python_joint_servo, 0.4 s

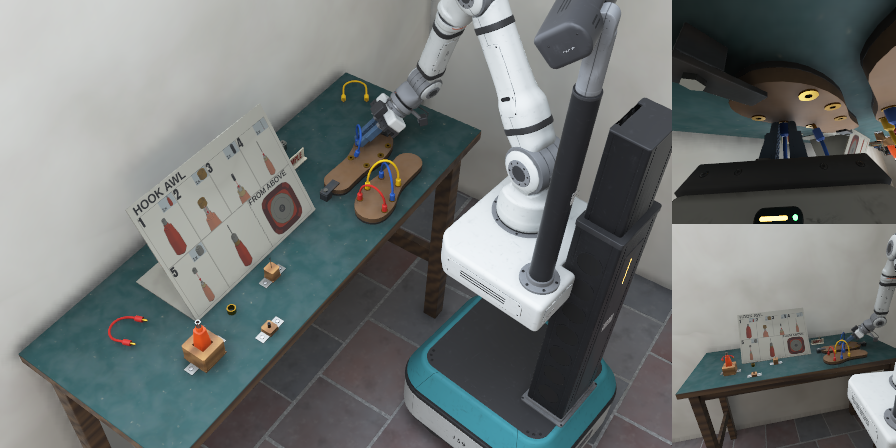R joints 11 30 131 93 43 -154, 526 69 36, 39 63 -68, -85 53 0, 11. Torso joints 430. Base. Camera -571 1290 1486, 48 -49 -73, -73 -69 -2
arm.servo_j([0.184, 0.532, 2.290, 1.628, 0.758, -2.694])
arm.gripper.move(0.011)
torso.move(0.430)
base.move(0.000, 0.000, 0.000)

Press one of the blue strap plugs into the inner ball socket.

arm.servo_j([0.174, 0.525, 2.285, 1.608, 0.734, -2.661])
arm.gripper.move(0.000)
torso.move(0.429)
